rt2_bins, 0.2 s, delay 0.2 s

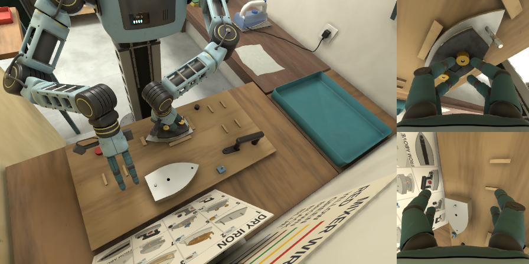R 534 -269 934, 43 -3 -90, -90 -2 -43, 112, tips 19 -64 131, 19 64 131, -19 64 131, -19 -64 131. L 393 -62 870, -19 22 -96, -76 -65 0, 25, tips 18 21 130, 19 -21 131, -19 -15 129, -19 16 129. Base. Camera 803 -249 1507, -42 36 -83, 49 86 13

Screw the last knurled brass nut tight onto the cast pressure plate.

0 128 128 128 128 128 128 1 128 128 128 128 128 128 128 128 128 128 128 128 128 128 127 128 128 128 215 128 124 128 128 132 128 128 132 128 128 125 128 128 128 128
